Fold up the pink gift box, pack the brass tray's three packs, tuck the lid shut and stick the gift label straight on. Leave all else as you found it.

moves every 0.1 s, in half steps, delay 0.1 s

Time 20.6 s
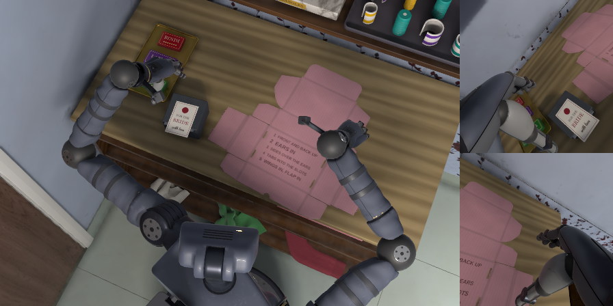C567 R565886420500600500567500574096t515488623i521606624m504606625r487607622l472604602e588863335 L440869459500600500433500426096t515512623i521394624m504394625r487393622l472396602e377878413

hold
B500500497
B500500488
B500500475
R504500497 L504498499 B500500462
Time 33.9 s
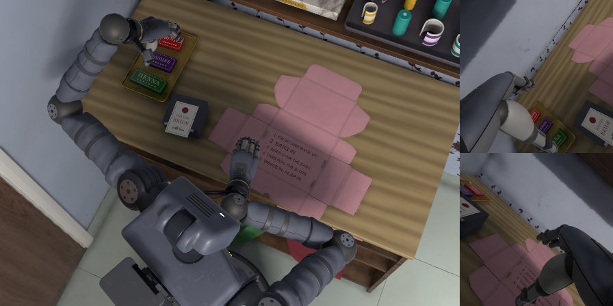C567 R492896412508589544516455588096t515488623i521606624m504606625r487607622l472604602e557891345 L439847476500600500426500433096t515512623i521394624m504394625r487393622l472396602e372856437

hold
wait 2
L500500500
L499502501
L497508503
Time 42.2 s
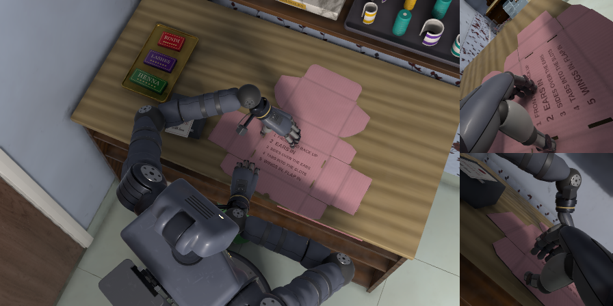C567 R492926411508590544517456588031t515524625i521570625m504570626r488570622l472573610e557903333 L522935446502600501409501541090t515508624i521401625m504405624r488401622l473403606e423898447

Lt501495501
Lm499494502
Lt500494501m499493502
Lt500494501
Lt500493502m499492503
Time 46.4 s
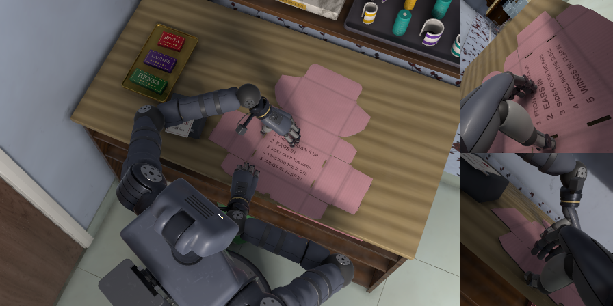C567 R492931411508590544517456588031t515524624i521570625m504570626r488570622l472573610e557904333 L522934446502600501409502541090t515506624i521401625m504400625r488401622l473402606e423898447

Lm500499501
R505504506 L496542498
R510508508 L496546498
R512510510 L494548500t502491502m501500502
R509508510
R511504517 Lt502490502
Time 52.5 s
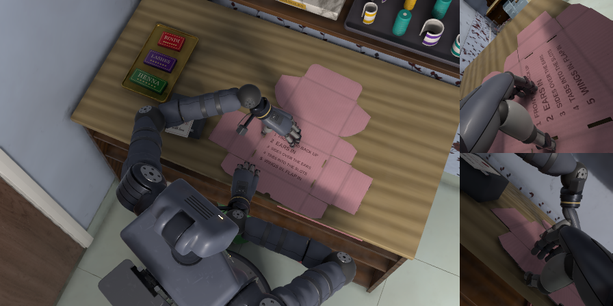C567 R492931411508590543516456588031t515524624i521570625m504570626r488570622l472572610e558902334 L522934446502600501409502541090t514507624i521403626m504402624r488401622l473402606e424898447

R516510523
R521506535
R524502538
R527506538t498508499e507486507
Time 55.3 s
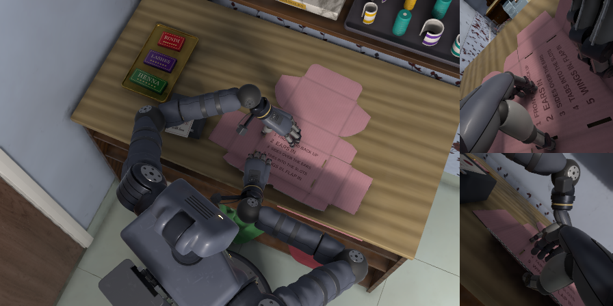C567 R502924417506591542513458590034t517521625i521570625m504570626r488570622l472572610e566893333 L522934446502600501409501541089t514507624i521403626m503401624r488401622l473402606e424898447

R571482516493492501500t496506499
R575490521494492500500t495507499
R575500523494492500500t494508499e531460469
R574510522494492500500t493508498e528460472
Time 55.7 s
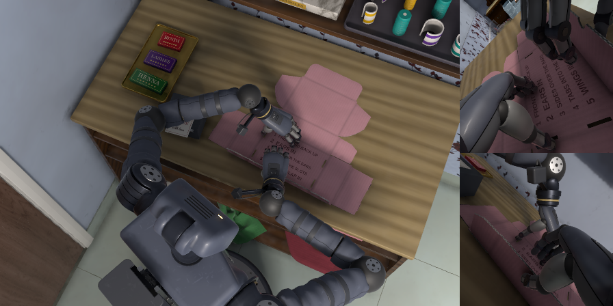C567 R516920419503592539508461592035t519520625i521570625m504570626r488570622l472572610e575884326 L522934446502600501409502541089t514507624i521403626m504401624r488401622l473402606e424898447

R573518520494494500500t493508498e522468474
R573528520494494500500t493506498e515480475
R566534519496494501500e512484478
R542526513497496500500e506490489
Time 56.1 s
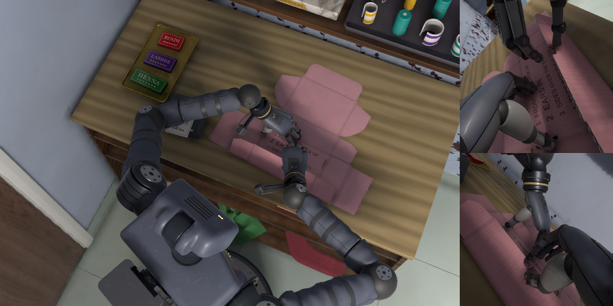C567 R530922423501593536503464593029t515526624i521570625m504570626r488570622l472572610e579877320 L522934446502600501409502541089t514507624i521403626m503401624r488401622l473402606e424898447

R524518508t494501500
R517518509499500499500t491500500
hold
Rt490499500
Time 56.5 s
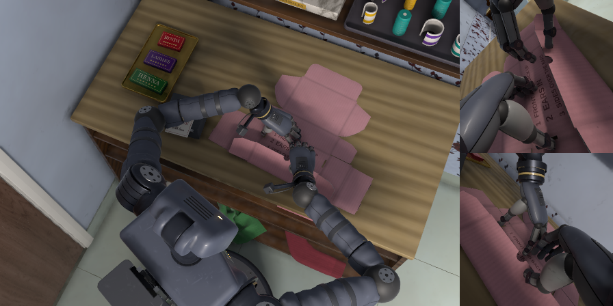C567 R533923423500594535501465594028t518527623i521570625m504570626r488570622l472572610e580875319 L522934446502600501409501541089t514506624i520403626m503401624r488401622l473402606e424898447

Rt490498500
Rt490498501
R511516506497504500500t494497501i500501501m500499500r500499500l500499500
R500504494489520499500t498502500i500499500m500498499
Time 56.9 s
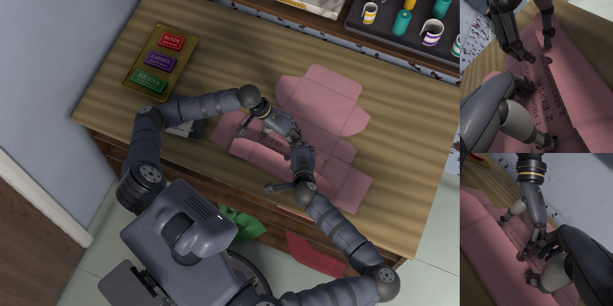C567 R533923423500594535501465594028t516527624i521570625m504570626r488570622l472572610e580875319 L522934446502600501409501541089t514506624i520403626m503401624r488401622l473402606e424898447

R488494481480536502500t499501500i500497500m500496499r500496500l500496500
R483494478479536503500t501502500i500498500m500499500r500497500
R483500481481530503500t502506499i500497500m500499500r500495500l500495500
R484506479484528504500
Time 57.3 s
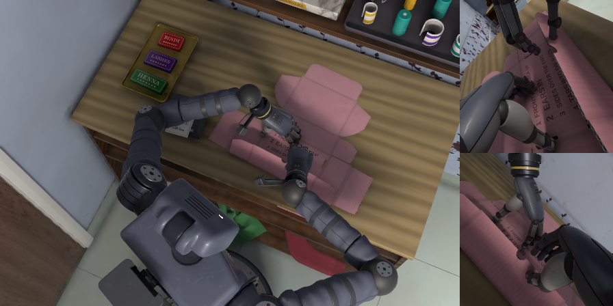C567 R532921419505597524520476595025t514528624i521568625m504567625r488567622l472569610e579875324 L522934446502600501409502541089t514507624i521403626m504401624r488401622l473402606e424898447

R484512477486528505500t501506498i500497499m500498499r500496500l500496500e486504529
R483514475486526505500t501504499
R483514475487524504500m500498500
R488512484t500503500i500499500
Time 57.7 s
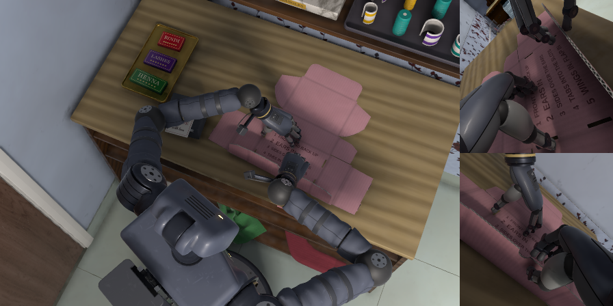C567 R528922413505599513540486591017t516534623i521565625m504566624r488563622l472565610e576875329 L522934446502600501409502541089t514507624i521403626m504401624r488401622l473402606e424898447

R496508496t500504499i500498500m500499500
R501506501499502501500t500505499i500497500m500498500r500499500l501499500
R501506501t500506498i500496499m500497499l501498500
Rt500506498r500498500
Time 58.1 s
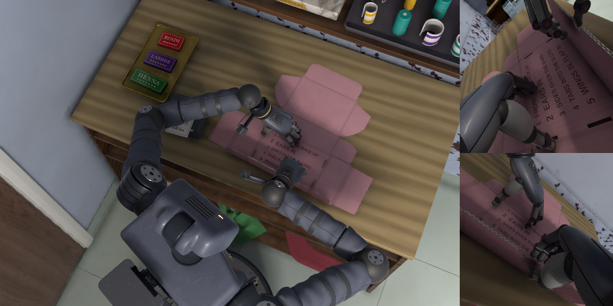C567 R526923409505599510546489588012t516537622i521563625m504564625r488562622l472564610e575877331 L522934446502600501409502541089t514507624i521403626m504401624r488401622l473402606e424898447

Rt501507498i500497499m500497499l500498500 L492542500
Ri500497500 L492528500t501492501i500502500m500501501
R504502504t501506498i500497499m500498500r500499500 L493510501t501497501i500498500m501499501r500498500l499497499
Rt501507498i500497499m500498500r500499500l500499500 L493490501t501502500i501496500m501498501r500497500l499496498
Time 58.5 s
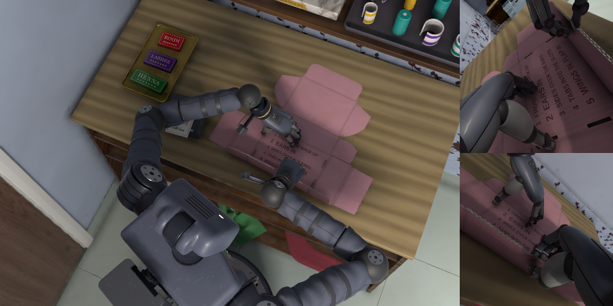C567 R526924409505599509546489588003t516542621i521559624m504561624r488560622l473562610e575877331 L522934446502600501409501541089t514506625i520402626m503400624r488401622l473402606e424898447

Rt501507498i500496499m500498500r500498500 L496472498t501504499
Rt501508498i500495499m500498500l500499500 L499472499
Rt501508497i499493498m500497499r500498500l500498500 L500486500
Rt501510496i499492498m500496499r500498500 L500498500
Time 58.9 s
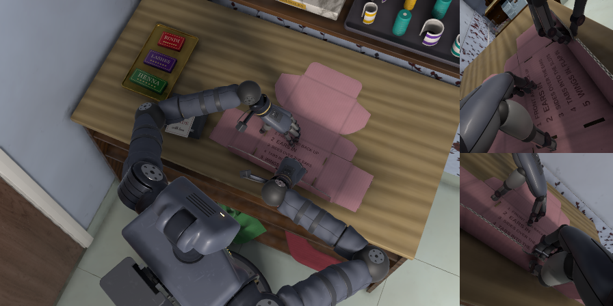C567 R526924410505599509546490588000t516544621i521559624m504559624r488559622l473561610e575877331 L521930446500600500409500542094t515508624i521398626m504399625r488398622l472399604e423896448

Rt501512495i499491497m500495499r500498500l500498500
Rt501513494i500491497
Rt502515493i500490496m500495498r500496499l500498500
R499502499t502516493i500489496r500496498
R497500494t502517492m501494498
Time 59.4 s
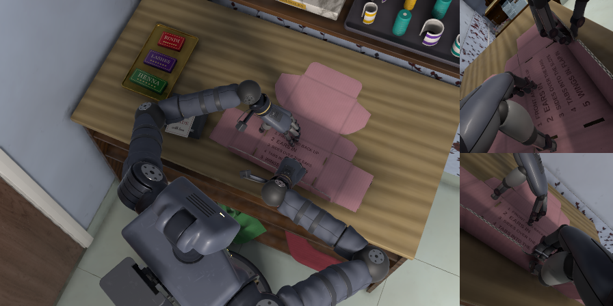C567 R526924410505599509546490588000t516544621i521558624m504558624r488557622l472558610e575877331 L521930446500600500409500542095t515508624i521398626m504399625r488398622l472398604e424896448

R497500494t502519491i499488496
Rt502520490i499487495l500499500
Rt502521490i499486495m500493497
Rt503523489i499485494
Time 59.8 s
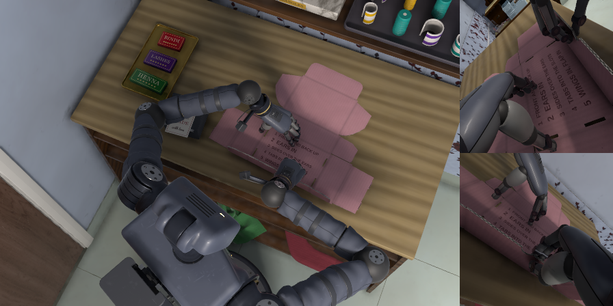C567 R526923409505599509546490588000t516544622i520557624m504557625r487556621l472556610e575877330 L521930446500600500409500542095t515508624i521398626m504399625r488398622l472398604e424896448

Rt503524488m500492497l500499500
Rt503525486i500484493m500492496e493528493
Re484560485
Rt503527485i500482493m500491496e475576482
Re467580481
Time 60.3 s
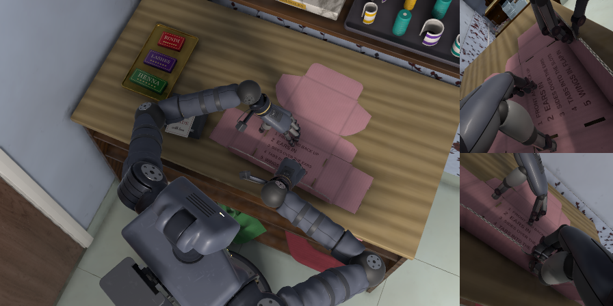C567 R526923409504599509546490588000t516545622i522557625m504557625r487556621l472556610e573883329 L521930446500600500409500542095t515508624i521398626m504399625r488398622l472398604e424896448

Re461578484
Re457574485
Re451572485
Re445570488
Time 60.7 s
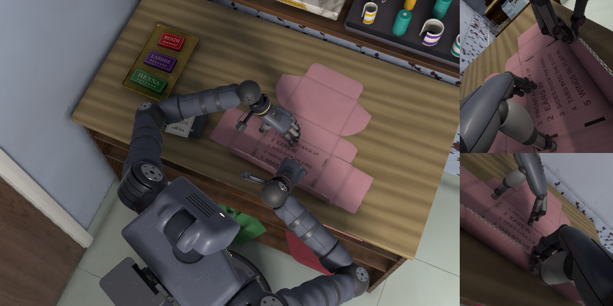C567 R526923409504599509546490588000t516545622i522557625m503556625r487556621l472556610e565900325 L521930446500600500409500542095t515508624i521398626m504399625r488398622l472398604e424896448

Re441566489
Re435562491
Re442548493
hold
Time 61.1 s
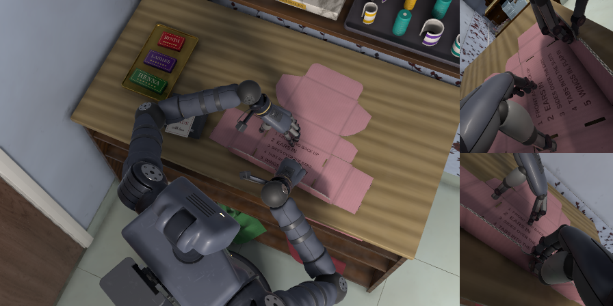C567 R526923409504599509546490588000t516545622i522557625m503556625r487556621l472556610e553914322 L521930446500600500409500542095t515508624i521398626m504399625r488398622l472398604e424896448

hold
hold
R522502491500508500500i498482491m501491495r501498500 L536498492500508500500t500499501i500501500m500501500l500501500
R543502482500516500500 L570494485500516500500t500498501r500501500l501501501
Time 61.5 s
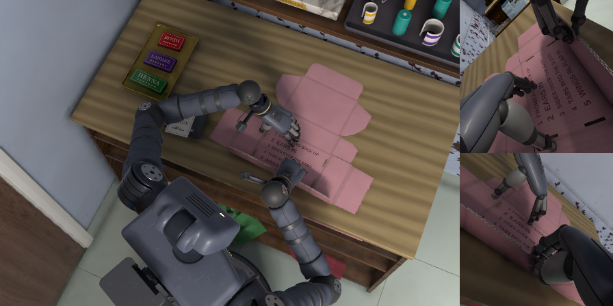C567 R526923409505599509546490588000t516544622i522557625m503556625r487556621l472556610e549917322 L522930446500600500409500542095t515508624i521398626m504399625r488398622l472399604e424896448

R556502479500520500500l501498499 L587490480500520500500
R556502479500522500500 L586492479500520500500r500502500l500499500
R555502480500522500500 L582492480500520500500t500495501i500502500m500502500l500501501
R552500483500520500500 L579492482501520499500t500499500r500502500l499500500
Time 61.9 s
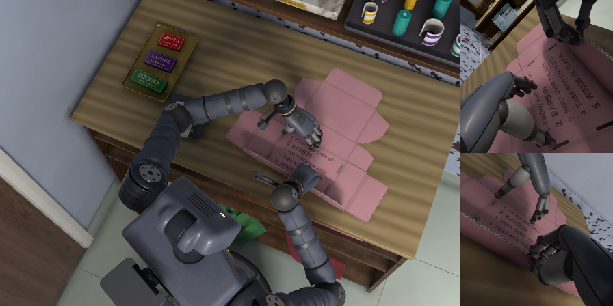C567 R538923404506599509559489580000t518543622i527555624m504556624r488557622l473556609e551917317 L540929442500600499417500555092t515506625i521400626m504399625r488400622l472399604e443896447

R553500481500520500500t501530483i493483492m501492496 L582490483501520499500t500497500i500502500l500502501
R549500482500520500500 L577492481500518500500t500489501i499506501m500504500
R530500489 L549494488501512499500t500499500i500501500m500502500
R510500496i493482491r500497499 L514498495501504499500t500504499i500499499m500499500
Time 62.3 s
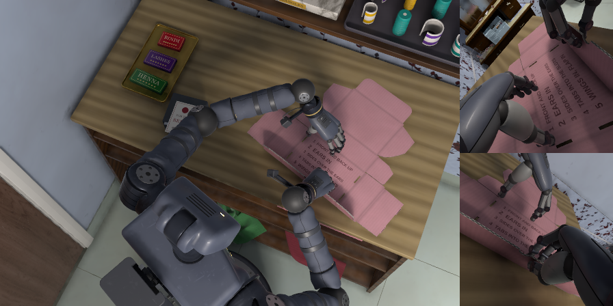C567 R548923400507599508570489571000t518543622i527555624m504556624r488557622l473556609e553917313 L557927438500600499425500567080t515498626i521404626m504403625r488401622l472401605e463892443

Lm500498500
hold
Rt506529483i503485493m501491496 Li500499500
hold
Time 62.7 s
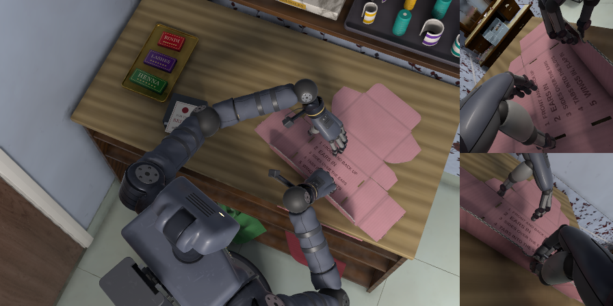C567 R549924400507599508570489571000t513544622i516556624m504556624r488556622l473555609e554917313 L557927438500600500426500567088t515505624i521402625m504401625r488401622l472401605e465891442

L499514501500498500500
Ri499482492l499500500 L496538501500494500500
Rt502516493i499491496m500495498r500499500l499500500 L496548501
Rt499500500i501500500m499500500r500500501l499500500 L497540500500498500500
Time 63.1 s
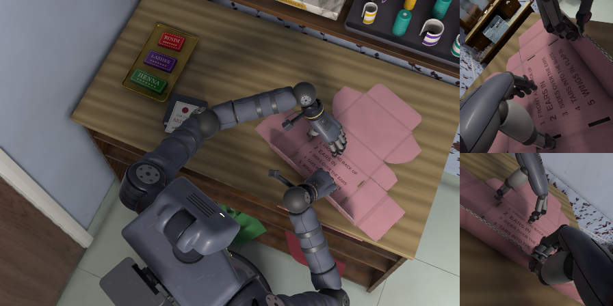C567 R549923400508599508570489571000t515544622i519556624m505556624r488556622l473555609e554917313 L557932438500600500424500565088t515505624i521402625m504401625r488401622l472401605e464893441

R504498499504494496500t500498500i502501500m500501500r500502500l500501500 L500530500
R514494498515484487500t500498500i500502500m500503500r500503499l501503500 L499534499
R526492496522474483500t500497500i500503500m500504500r500505499l501505500 L497538500
R534492493523470484500t500490500i500508500m500508500r500509500l500509500
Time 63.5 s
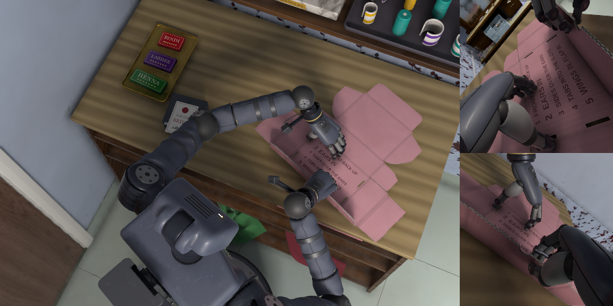C567 R550922400513598516563479575003t515540623i520558624m505558625r488558622l473557609e555917309 L557934438502600500424501565089t515507624i521402625m504404624r488401622l472401605e464895440

R540494488520472487500t500483501i500511501m500510501r500510500l499512500 L496538504t500497501m499496502
R548496481515474489500t499482501i500508501r500509500l500509500 L496538504
R543502469509472495500t499485500m499505500l499508500e534460407 Lt500496501m499495502
R526508452504472499500t499491500e530450399 Lt501495500m499494502
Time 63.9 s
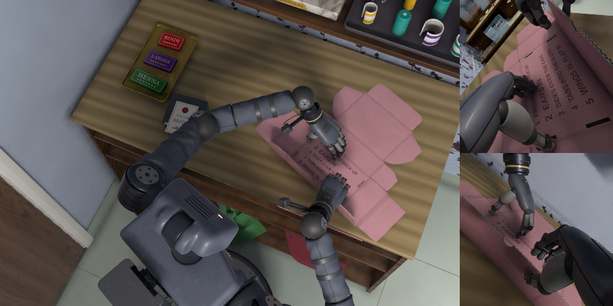C567 R559920396517593532543464583031t515522624i521569625m505569625r488569622l473569609e561913290 L557934438502600500424501565089t515507624i521402625m504404624r488401622l472401605e464895440

R512510454501480501500t500499500i500501500
R507506478501490501500t500505501l500501500 Lt500495501m499493503
Rt500506501 Lt501494501
Lm499493502
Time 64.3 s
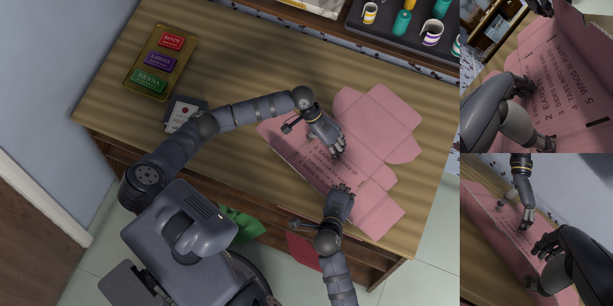C567 R561921389513592536532462587035t515520624i521570626m504570625r488571622l472572609e566905274 L557934438503600500424502565089t515507624i521402625m504404625r488401622l472401605e464895440

Rt500502500 Lt501494502m498492502
hold
Lt500494502
R507506507 Lm498491501
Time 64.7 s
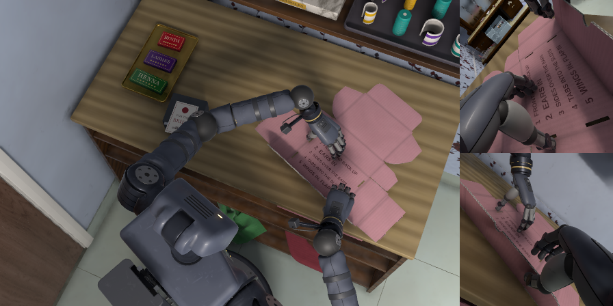C567 R560921389513592536532462587032t515523625i521570626m504570625r488571622l473572609e566905274 L557934438503600500424502565088t515506625i521402625m505403626r488401622l472401605e464895440

R511506509 Lt500494501
R510506508t500501500
Lm498490500
hold
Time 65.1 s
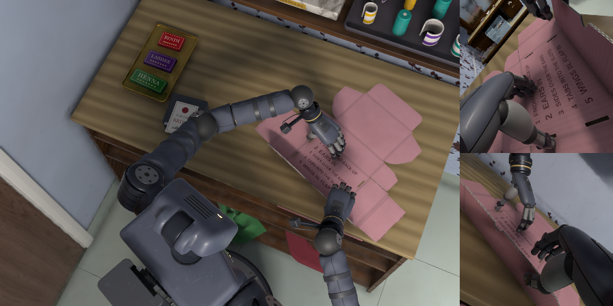C567 R561922389513592536532462587032t515523625i521570626m504570625r488571622l473572609e566905275 L557934438503600500424502565088t515505625i521402625m504403626r488401622l472401605e464895440

hold
R518500516499502501500 L500544500m497490500
R529496523t500502500 L500546500t501494500
R537508496
R543522464 Lm497489500
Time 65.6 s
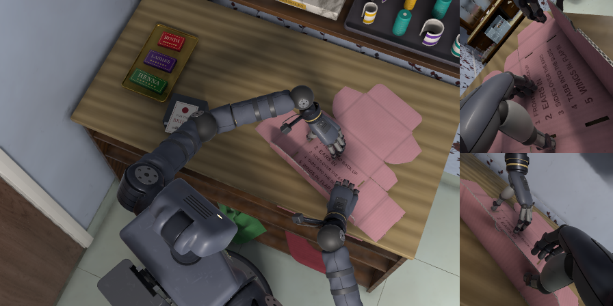C567 R564921392513593535533462587032t516523625i521570626m504570625r488571622l473572609e567905277 L557934438503600500424502565088t515506624i521402625m504403625r488401622l472401605e464895440

R548530448500496500500t499502499
R550528457500490500500 L500546500m497489500
R551520491499474501500 Lt501493502
R550512525496458501500t498500500
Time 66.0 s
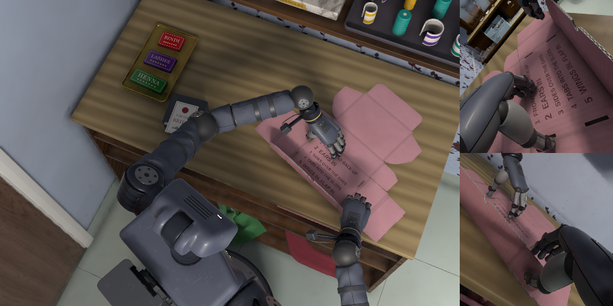C567 R573926382511593536527462588030t516525624i521570626m504570625r488571622l473572609e567898264 L557934438503600500424502565089t515506624i521402625m504402625r488401622l472401605e464895440

R542502549496452501500 Lm498488501
R525496561499452501500t498500500e541464560 Lt502492502
R504494567499456501500e525498572
R484496566497458500500e513514577 Le497508497
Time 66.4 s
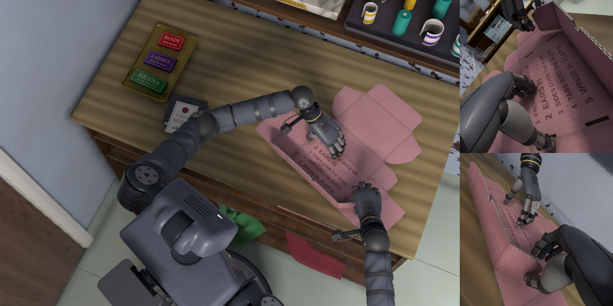C567 R579925391499593536496464593032t515523624i521570626m504570625r488571622l473572609e577886271 L557934438503600500424502565089t515506624i521402625m504402625r488401622l472401605e464895440

R467498559497460500500
R457500550497462500500t500502500 Lt501492501
R447504537496462501500 Lt501492501
R444506527496462498500t501502500
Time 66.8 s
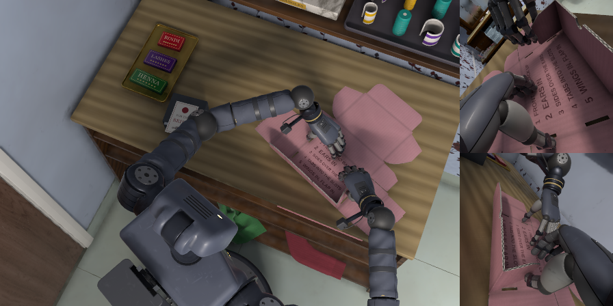C567 R570924402489594532468466589032t514523624i521570626m504570625r488571622l473572609e578889287 L557934438503600500424502565089t515505624i521402625m504401625r488401622l472401605e464894441

R441510513496464498500t501502500
R445512502497468500500
R466510498499480501500t502502500
R491506502499492501500 Lt501492501
